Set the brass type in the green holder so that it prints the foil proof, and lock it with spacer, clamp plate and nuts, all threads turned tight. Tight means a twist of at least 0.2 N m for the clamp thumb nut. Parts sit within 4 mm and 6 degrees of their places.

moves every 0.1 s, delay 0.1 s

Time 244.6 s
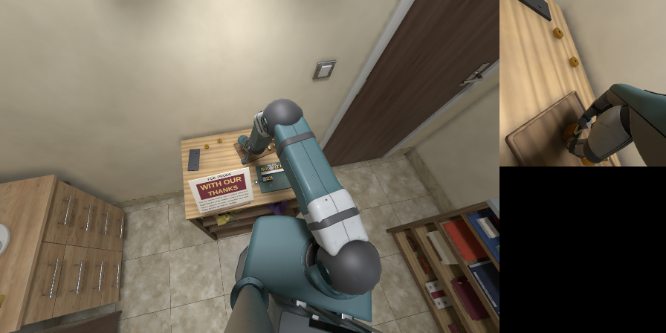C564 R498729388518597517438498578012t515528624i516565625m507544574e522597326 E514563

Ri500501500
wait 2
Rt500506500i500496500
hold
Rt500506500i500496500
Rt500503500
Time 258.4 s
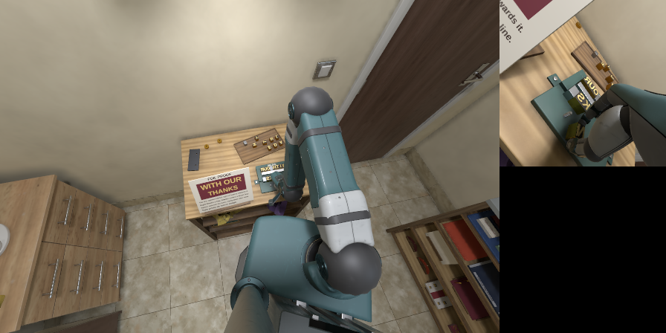C564 R535729334514599503465502594009t514529624i515562626m507544567e538590329 E514563

R503502500498517510500m500500497
R502502500499513508500
R501502500499507505500
Rt502509498m500501499
hold
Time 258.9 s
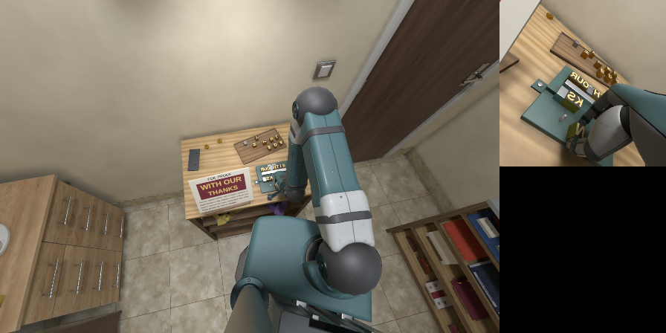C564 R536729334497600498491502600009t515529624i515562626m507544564e541591330 E514563

R501501499500500500500
Rt502507498i501493498
Rt500502499i500498499
R500500500t499499500i500501500
Rt499497500i500503500
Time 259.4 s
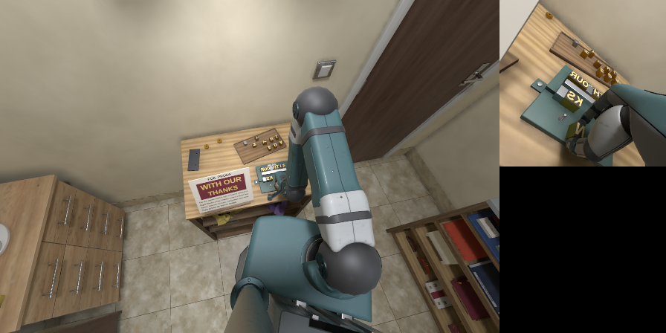C564 R536729334497600498491502600010t515529624i515563625m507544563e541591330 E514563

R500499500500499499500t500495500i500504500
R498498500501492495500t500496500
R497498499502484490500t500499500i500503500m500499503
R497499499502482489500i500502500m500499507
R497499499503484490500m500498507
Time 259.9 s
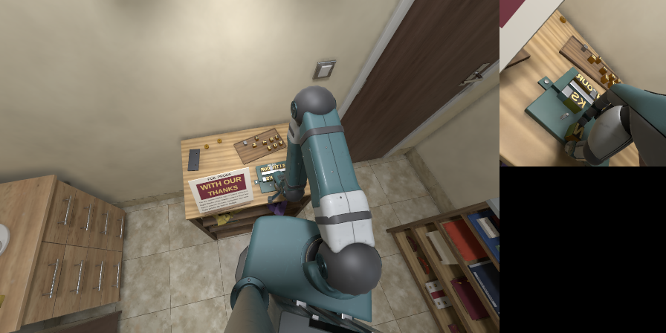C564 R535728334504600499480502598016t515524624i515567625m507544564e539590329 E514563

R498499499502490494500m499500506
Rm499500502
R500500500m500500502
Rm500500502
Rt500504500i500495500m500501503
hold
Rt500504500i500495500
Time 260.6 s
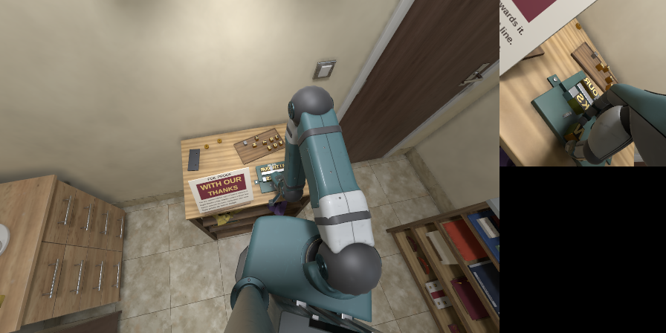C564 R535728334514599503465502594015t515526624i515568626m506543573e538589329 E514563

Rt500504500i500494500
Rt500504500i500494500
Rt500502500i500497499
Rt501506498i501494497m500500498
Rt501509497i501491496m500500497
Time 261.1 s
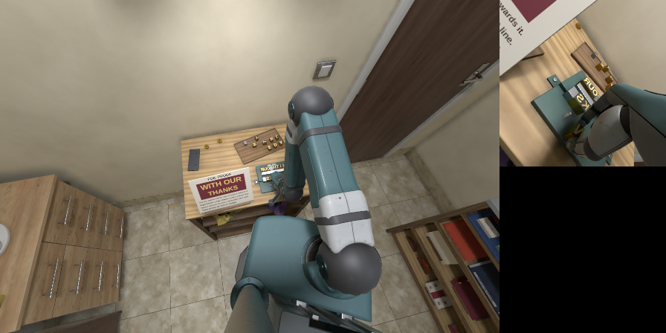C564 R535728334514599503465502594009t515529625i515563626m506544574e538589329 E514563

R501500500500501500500i501492497
R503501499499505503500t501510498i501491498m500500497
R505503498498510505500m500500497
R504503499499508504500m500500497
Rm500500497
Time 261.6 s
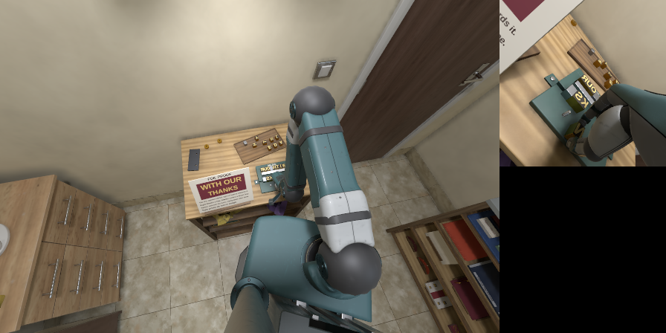C564 R536728334510600501472502596008t515530624i515562625m506544570e539590329 E514563

hold
Rm500500497
hold
R502500500499501500500
R503499503499502501500m500500497
R501499513500502501500
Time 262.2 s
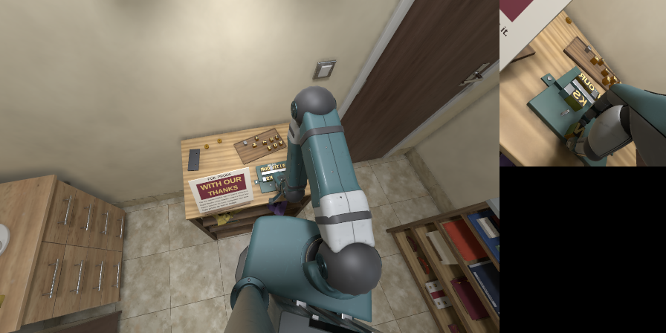C564 R536728334508600501475502597008t515530624i515562625m506544566e540590329 E514563

R498499522
R496499524
R495500521
R494500513500500501500
R492500506
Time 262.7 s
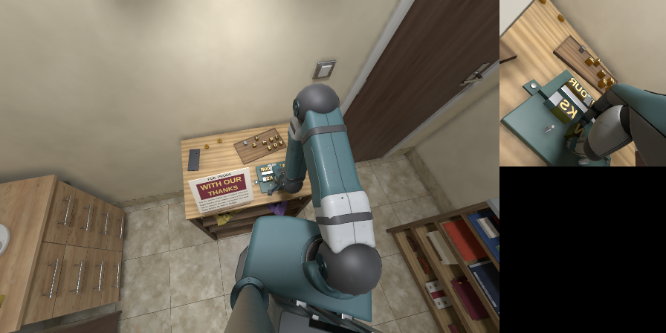C564 R536728342507600500477502597008t515530624i515562625m507544563e540588329 E514563

R493500502500500501500
R495501500
R497501499500500501500
hold
hold
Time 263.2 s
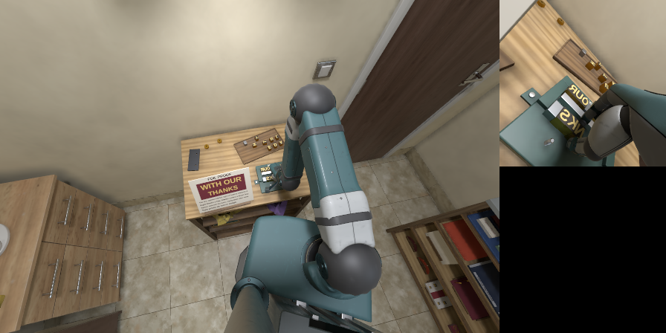C564 R533728345506600500477502597008t515530624i515562625m507544563e538588328 E514563

Rt501507498i501493498m500501500
Rt500502499i500498499m500501500
R500501500t500499500i500501500m500499500
Rt500497500i500503500m500499500
R500496499t500495500i500505500
R500490499
R501482501500501500500t501498500i500503500m500500502
R502478506499503502500m500500506
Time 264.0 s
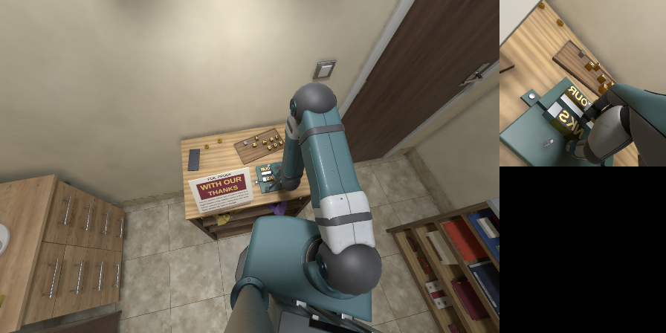C564 R533727344505600500477501597015t514525624i515567625m507544563e538586328 E514563

R506482523499510505500m500500507
R511490540500518509500m500500506
R515496554501524513500m500500502
R517500560502526515500m500500502
R518504560503525515500m500500502
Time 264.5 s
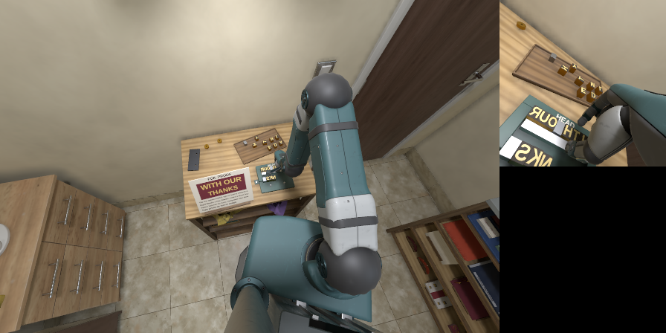C564 R536719360492600500500500600016t515525624i515568625m507544570e544579326 E514563

R518506557504523514500
R516507548505519513500m500500502
R513508539506516511500m499500502
R510507530505512509500
R507505521504508506500
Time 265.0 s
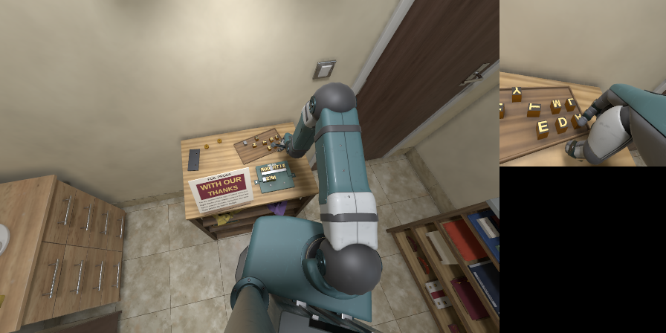C564 R542722388470594513539499592016t515525624i515568625m507543573e551589330 E514563

R504502511503504503500m500500501
hold
hold
R501501499500500500500
hold
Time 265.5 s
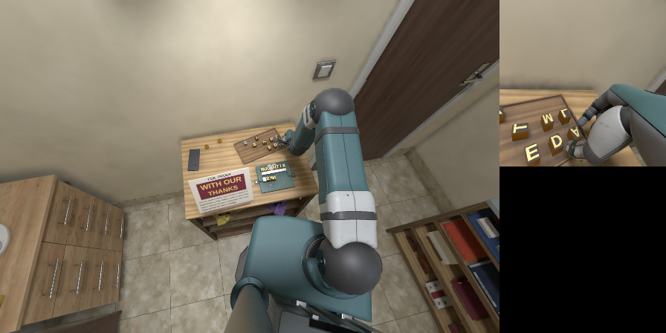C564 R544723394466592519545498589016t515525624i515568625m506543574e552593331 E514563

R501502502502500500500
R502503504504500500500
R503504505506500500500
R503506506507500500500
R502510504
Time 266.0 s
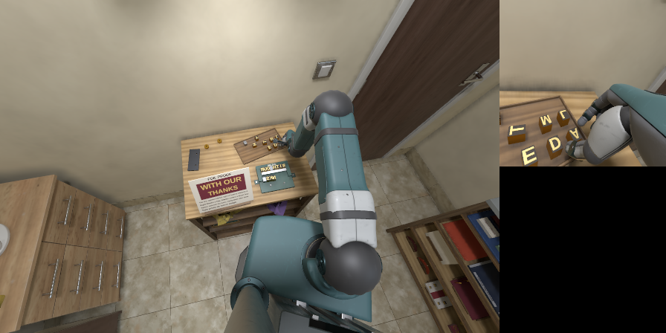C564 R545724395466591523546495589016t515525624i515568625m506543574e552595331 E514563

R501512502502500500500
R501511500
R501509500
R500505500
hold
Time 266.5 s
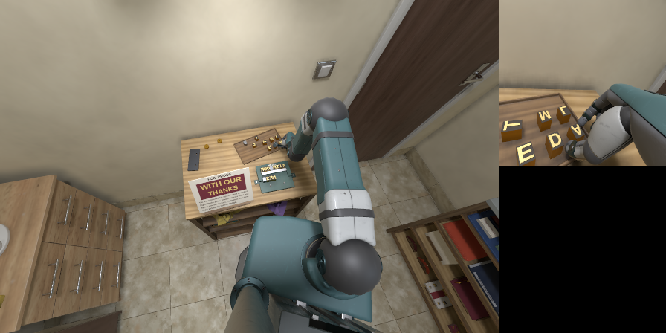C564 R545730397466590528546490588016t515525624i515568625m506543574e553602332 E514563

hold
hold
Rt501505500i500495500
hold
Ri500495500
Rt500504500i500494500
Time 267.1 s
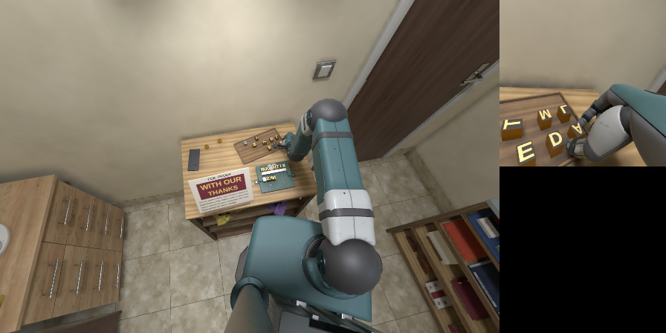C564 R545730397466590528546490588011t515529624i515565626m506543574e553602332 E514563

Rt500504500i500494500
Ri501494500
Rt500501500i500497499
Rt500505499i501494498m500500498
Rt501509497i501491496m500500497
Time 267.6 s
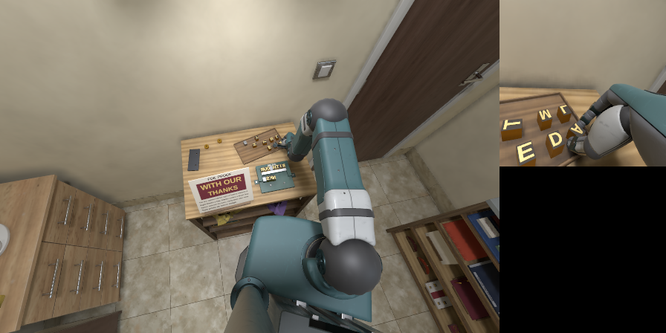C564 R545730397466590528546490588006t515531625i516560626m506543574e553602332 E514563

Ri501492497
Rt501510497i501491497m500500497
Rm500500497
Rm500500497
Rm500500497
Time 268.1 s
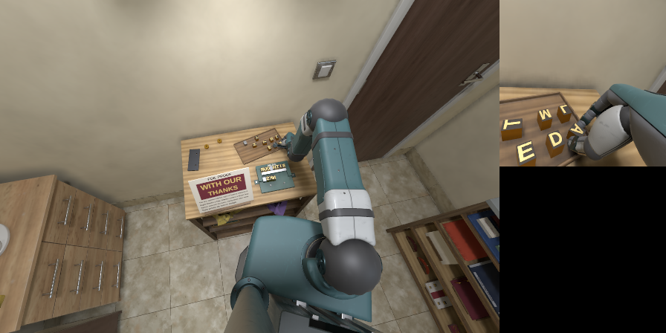C564 R545730397466590528546490588004t515532624i516559625m506544570e553602332 E514563

hold
Rm500500497
hold
R500497500i501492498m500500497
R500492499
R500484498t502510498m500501497
R500475495
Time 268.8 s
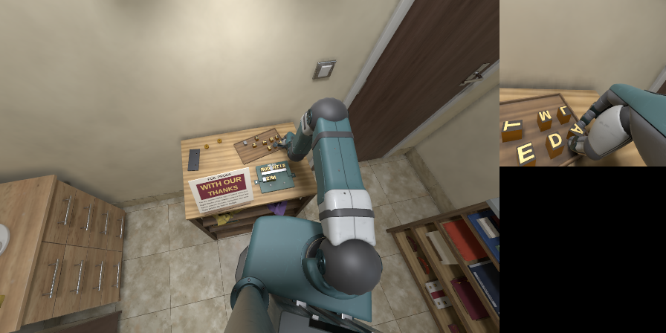C564 R545730397466590528546490588005t515532624i516559625m506544565e553601332 E514563

R498475483
R496483465499499500500
R493491450498499500500
R492496443498499500500
R491499441497498500500
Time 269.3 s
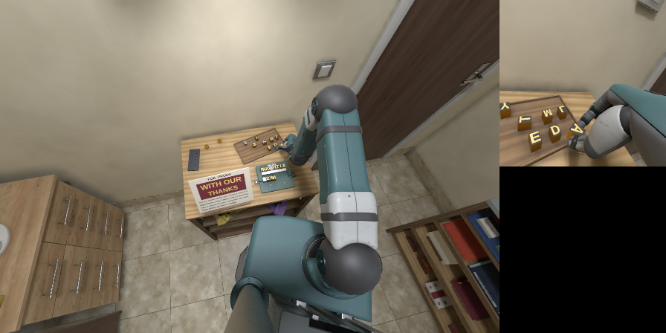C564 R544719383466590527545491589005t515532624i516559626m506545563e552589330 E514563

R491501440497498500500
R491503440498498500500
R491505441498498500500
R492507444497497500500
R492507450
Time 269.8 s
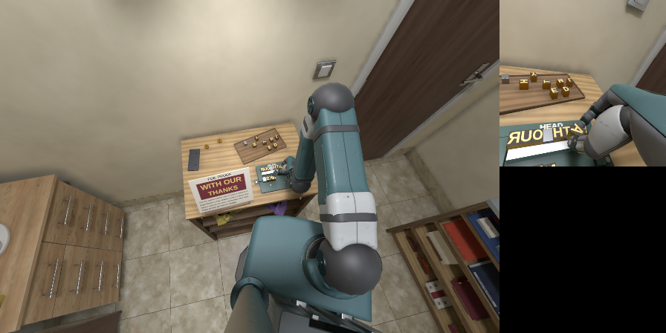C564 R540720351465591522542494591005t515532624i516559626m506545563e549588330 E514563

R494510461498498500500
R496516476
R497518489
R498514496
R499508499499496497500
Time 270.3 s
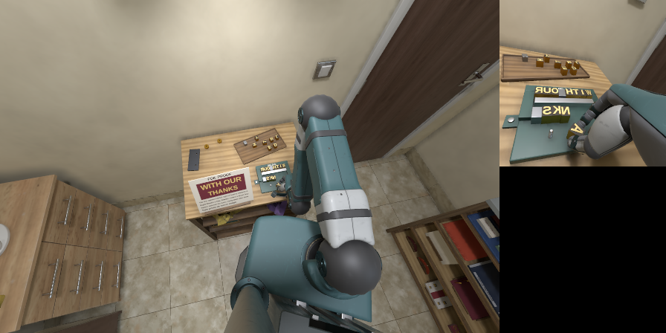C564 R538726334464592519539496592005t515532624i516559626m506545563e546600332 E514563

R499504501497490491500
R498501503495484486500
R497501503495480483500
R497501502497477482500
R497501501498476482500
